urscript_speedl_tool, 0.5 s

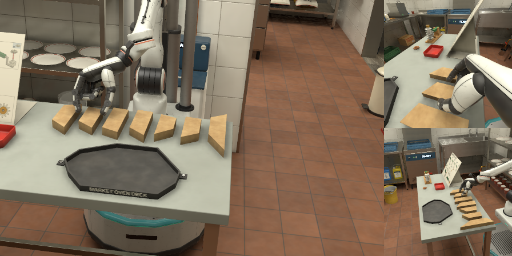R -289 676 1405, -6 81 -58, -100 0 9, 38, tips 22 25 177, 21 108 178, 9 62 105, -14 57 94, -31 56 85. Base. Camera 730, 3 46 89, 100 -7 0

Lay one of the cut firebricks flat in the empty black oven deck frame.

speedl(in_tool([-0.025, 0.000, 0.034, 0.01, 0.00, 0.00]), a=5)
rq_move(184)
set_thumb([0.000, 0.000, 0.000])
set_index([0.000, 0.000, 0.000])
set_middle([0.000, 0.000, 0.000])
set_ring([0.000, 0.000, 0.000])
set_little([0.000, 0.000, 0.000])
set_base([0.000, 0.000, 0.000])
